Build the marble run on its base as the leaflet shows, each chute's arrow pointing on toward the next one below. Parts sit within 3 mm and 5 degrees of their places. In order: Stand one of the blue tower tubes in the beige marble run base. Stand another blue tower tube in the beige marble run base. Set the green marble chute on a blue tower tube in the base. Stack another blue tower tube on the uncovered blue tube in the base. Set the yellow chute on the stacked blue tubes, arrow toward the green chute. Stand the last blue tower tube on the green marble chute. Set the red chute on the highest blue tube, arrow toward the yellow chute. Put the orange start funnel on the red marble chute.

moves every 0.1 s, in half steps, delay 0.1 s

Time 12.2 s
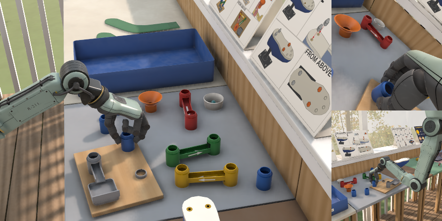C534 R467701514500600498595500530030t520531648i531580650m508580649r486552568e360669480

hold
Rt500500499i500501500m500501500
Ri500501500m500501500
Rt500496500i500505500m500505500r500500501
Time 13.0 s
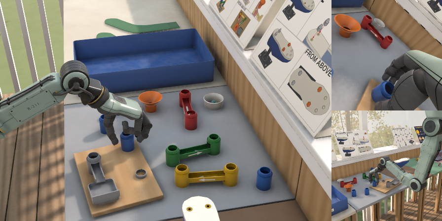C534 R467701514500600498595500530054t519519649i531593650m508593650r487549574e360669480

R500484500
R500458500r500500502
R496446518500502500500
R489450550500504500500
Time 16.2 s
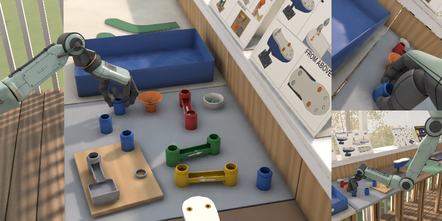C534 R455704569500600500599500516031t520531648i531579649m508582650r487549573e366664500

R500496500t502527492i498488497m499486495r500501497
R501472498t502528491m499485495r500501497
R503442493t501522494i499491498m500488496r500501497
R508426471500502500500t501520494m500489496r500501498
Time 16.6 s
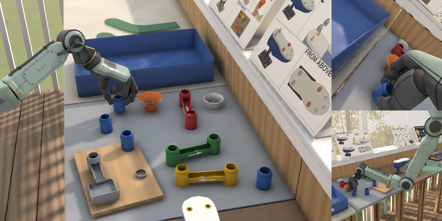C534 R455700568500600500599500516030t520532648i530579650m507582650r486550569e366664500

R515424445500504500500r500501499
R520438424t501524493i498490497m500487495
R524456410499502502500t501526492i498489497m500486495
R527472403t501528491i498488496m500485494
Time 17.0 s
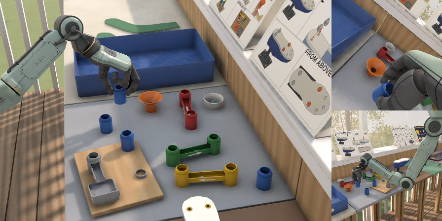C534 R459685555501600501599499514030t520532648i531579650m508582650r486551568e368664498

R528480401498504499500
R526488400
R526494400
R528496401500502500500
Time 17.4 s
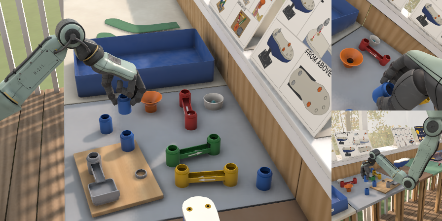C534 R465682533501600500599499513029t520532648i531578649m508582650r486551568e368665490

R528498401500504500500
R526498400497504501500
R526500400497504501500
R528506401
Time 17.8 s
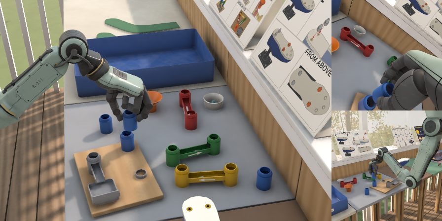C534 R471681511500600500599500510029t520532648i531578649m508582650r486551568e369666483

R528514401498502499500
R525530406498504499500
R522544418
R514550447
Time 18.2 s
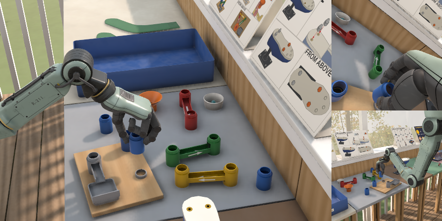C534 R477686490500600500600500508029t519532648i531578649m508582650r486551568e370666477

R506546476499502497500
R501530494
Rt502525492i498490497m499486495
Rt501519495i498493498m500489496r500501499
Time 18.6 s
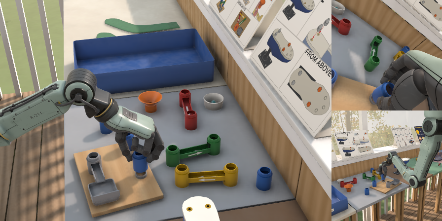C534 R478694484501600500600499507029t519532648i531578649m508582650r486551568e367667475

Rm500489496
R500502500
R500512500
R497520501497500501500
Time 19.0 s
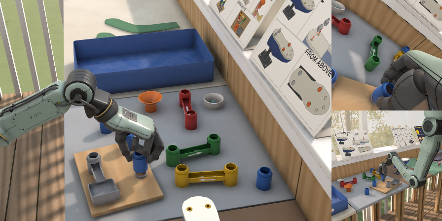C534 R478695484501600500600499507030t520531648i531579649m508582650r486552567e367667475

R497522501
R500520500
R501518498
R500514500
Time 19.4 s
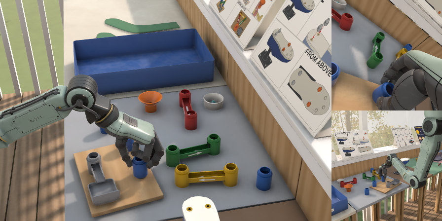C534 R478699484500600499600500508030t520531648i531579649m508582650r486552567e366667475

R500508500
hold
Rt501522494i499491498m500487496r500499501
Rt501520494i499492498m500488496
Rt500514496i499495498m500491497
Rt500505499i499498499m500497499r500501499
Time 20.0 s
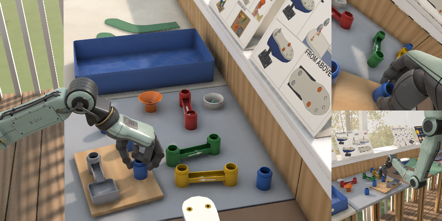C534 R478700484500600499600500507030t519531648i531579649m508582650r486551568e365667475

R500500500t500500501i500501500m500501500r500501499
Rt500499500
Ri500501500m500501500
Rt500500499i500501500
Rt500498500i500503500m500503500
Rt500493500i500508500m500507500r500498504
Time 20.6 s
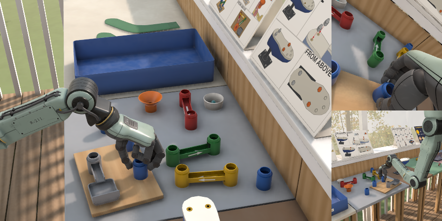C534 R478700484500600499600500507035t519529648i531581649m508584650r486552567e365667475

Rt500490500i500511500m500510500r500498506
Rt500490500i500511500m500509500r500499506
Rt500494500m500504500r500499507
R500498500t500502500i500500501m500499500r500498508
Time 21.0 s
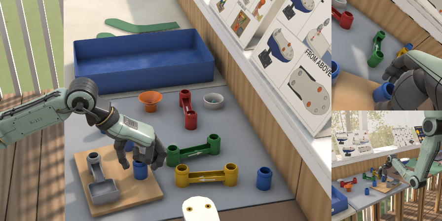C534 R478701484500600499600500507057t519518648i531593649m508595650r486550573e365667475

R500478500500502500500i500499500m500499500
R500450500500504500500t501511499i499496500m500496499r500499501
R510436507500522500500t500501500i500498500m500498500r500500501
R525438517500546500500t500503500i500498500m500497500r500500499
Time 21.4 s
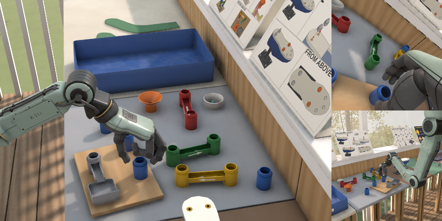C534 R478693484500600499600500504048t520525648i531592650m508592649r487548579e367667475

R542456529502558501500t500496500r500500501
R558476538502562501500t500498500m500499500
R564494543499562502500
R564504543498562499500
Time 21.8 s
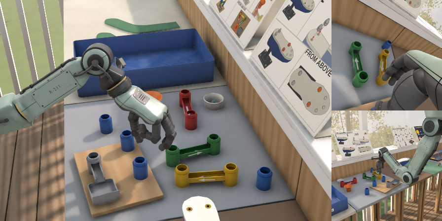C534 R488685491500600500592500460049t520522648i531590650m508591650r487548580e379663481

R558510538498556499500
R550510535501550498500
R546510531501544498500
R541512526500540500500
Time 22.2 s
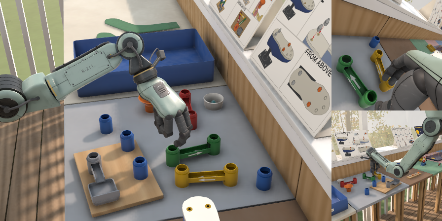C534 R500688499500600500568500426049t520522648i531590650m508591650r487548580e396652492

R535514524500536500500
R532514522501532498500
R523514517501528498500
R515514511501522498500
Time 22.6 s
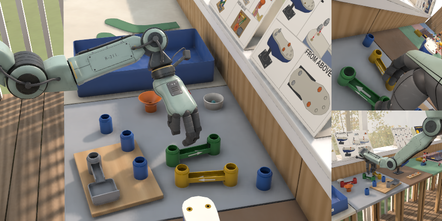C534 R508691504499600500546500411049t520522648i531590650m508591650r487548580e409640499

R507510505500512500500
R502504501
hold
hold
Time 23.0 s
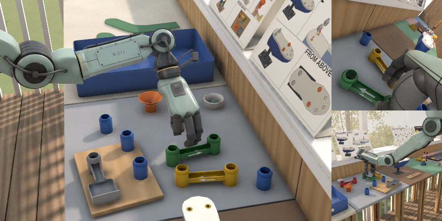C534 R510693505500600500538500408049t520522648i531590650m508591650r487548580e413634502

R499520497t500502500i500497500m500497500
R500542496t500506500i500494500m500493500
R499552497t500509500i500491500m500490500
R501548498t500510500i500490500m500490500
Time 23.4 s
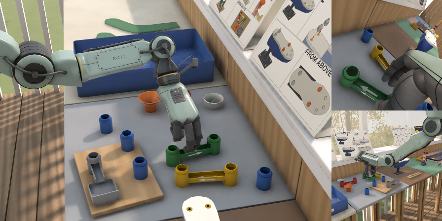C534 R509699505499600500538500408041t520526648i531586650m508586650r487548580e413634502

R498538499t500509500i500489500m500490500
R498526499t500509500i500495500m500495500
R500512500t500502500i500495500m500501500
Rt500503499i499497499m500497499r500500499
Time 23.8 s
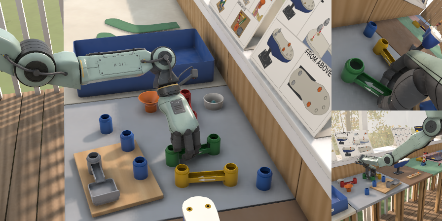C534 R509706505500600500538500408023t520534649i531577650m508577650r487548580e414633502

Rt501514495i498492497m500491496r500500497
Rt503525491i498487495m499487494r500500496
Rt503528490i498487495m499487494r500500496
Ri498486495m499487495r500500496
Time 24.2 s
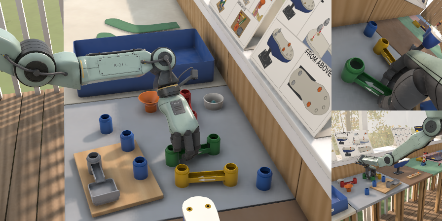C534 R509706505500600500538500408020t520535648i530575649m508575649r487548577e414633502

Ri498486496r500500497
Rr500500497
R500498500500498500500r500501497
R500482500500492500500
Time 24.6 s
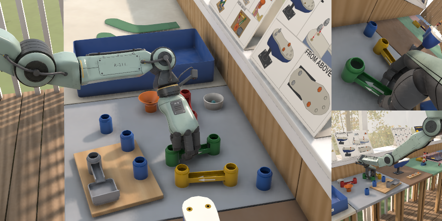C534 R509706505500600500539500408020t519536648i530575650m508575649r487548572e414633502

R498464499500482500500r500501497
R496460498500470500500
R494466498500462500500
R493466497500456500500r500501498
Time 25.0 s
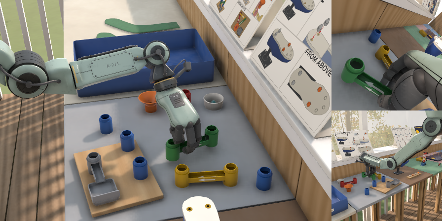C534 R509699504500600500554500416020t520536648i530575650m508575649r487550569e409639499

R489464495500450500500
R484464491500446500500
R477464488500444500500
R472466488500442500500
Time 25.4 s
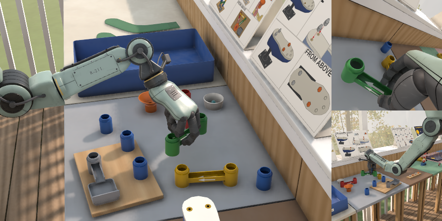C534 R506691503500600500582500443020t520536648i530575650m508575649r487551567e399649493

R468472484500440500500
R464476482500438500500
R460482481500438500500
R459486480502438501500
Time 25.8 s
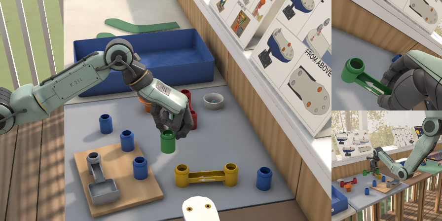C534 R499685500500600499599499486020t520536648i530575650m508575649r487551567e390657485

R457490479501438503500
R457494479499438502500
R457498479501436503500
R455498478501436503500
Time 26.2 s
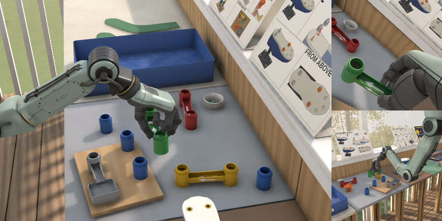C534 R489683495501600499594499533020t520536648i530575650m508575649r487551567e384661478

R455498478501436503500
R455498478501438503500
R457498479501438503500
R457502479501436503500
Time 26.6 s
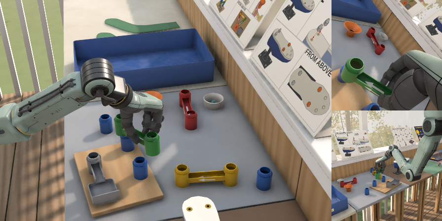C534 R479682490502600499568499573020t520536648i530575650m508575649r487551567e383661472

R457504479500436504500
R459506480500440504500
R470510485501452503500
R481514489499466502500
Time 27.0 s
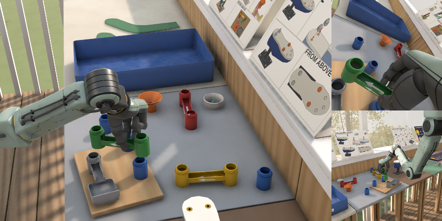C534 R470683486502600500528499596020t520536648i530575650m508575649r487551567e387659467

R491508496498482504500
hold
R500500500
hold
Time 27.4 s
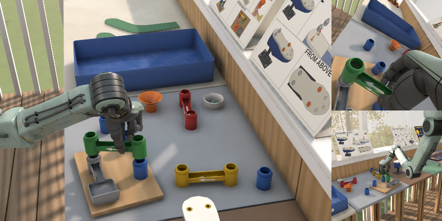C534 R468684485501600500517500599020t520536648i530575650m508575649r487551567e388658467

R500502500
R500514500502500501500
R498524499504500502500
R498524499
R500520500
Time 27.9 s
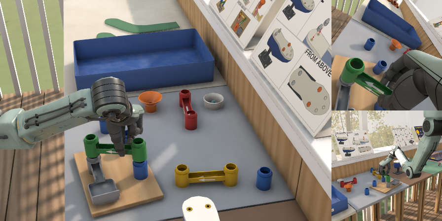C534 R468687485500600501517499599020t520536648i530575650m508575649r487551567e388658466

R500516500
R499514502
hold
R500504500
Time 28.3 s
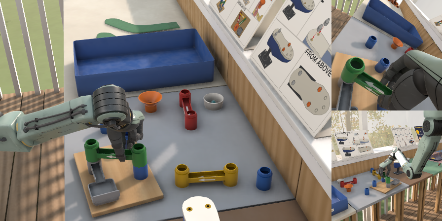C534 R468691485500600502517498599020t519536648i530575650m508575649r487551567e387659467

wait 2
Rt501519495i499490497m500491497r500501500
R500502500t500506499i500497499m500497499r500501500
Rt500499500i500501500m500501500r500499500
Rr500499500
Ri500501500m500501500
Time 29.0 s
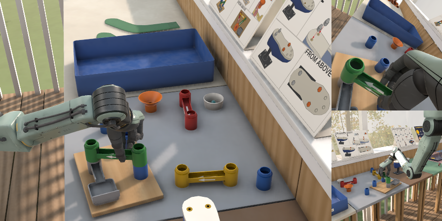C534 R468691485500600502517499599022t519534648i531576650m508576650r487551567e387659467

Rt500500499i500501500m500501500
Rt500497500i500503500m500503500
Rt500492500i500509500m500509500r500499504
Rt500489501i500511500m500511500r500499506
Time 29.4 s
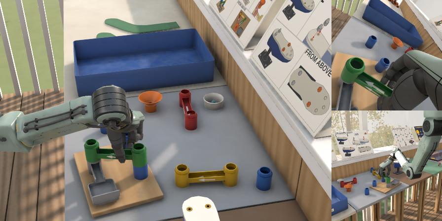C534 R468691485500600501517499599028t519532648i531579650m508579650r487550567e387659467

Rt500490501i500510500m500510500r500498509
Rt500495501r500499507
R500498500t500501500i500499500m500500501r500500505
R499476502500504500500t501499500i500502500m500502500r500500503
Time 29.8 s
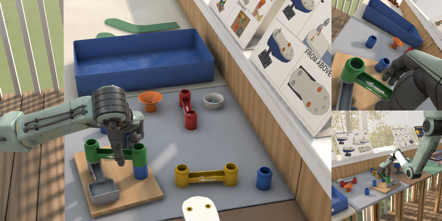C534 R468691485500600501517499599050t519521649i531590650m508590650r487548577e387659467

R497450507500508500500t500495500i500505500m500505500
R487440534500518500500i500506500
R475444563500530500500
R468454584499536502500
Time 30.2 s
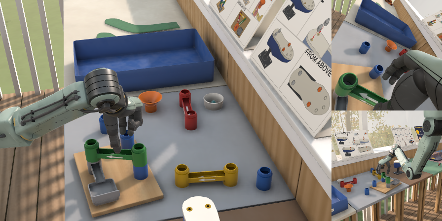C534 R466681490500600501527499596058t519518649i531594650m508594650r487548579e386659468

R464464593499538502500
R466468594500538500500
R466470592500538500500
R466470594500538500500
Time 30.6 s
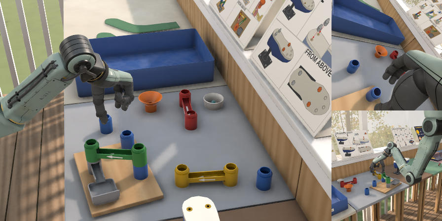C534 R459673510500600500554500584059t519517649i531595650m508595650r487548579e377664476

R466472594500538500500
R464474593502538501500
R466474592502536501500
R471484577500530500500
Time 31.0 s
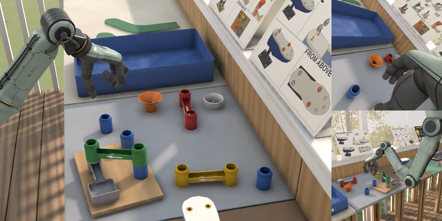C534 R451667531500600500576500565059t519517649i531595650m508595650r487548579e371665484

R480500557501522498500
R489506530501514498500
hold
R500500500502500501500
